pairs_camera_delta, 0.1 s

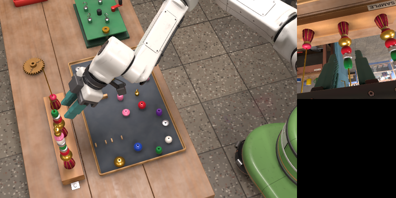R -221 26 1124, -61 60 52, 31 78 -54, 34. Base. Camera 1095, 0 -56 -83

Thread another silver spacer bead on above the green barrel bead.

position x=+49 y=+3 z=+17 rotation rx=+0.0 ry=-0.8 rz=-1.2 | base forward=+0 left=+0 turn_left=+0.0
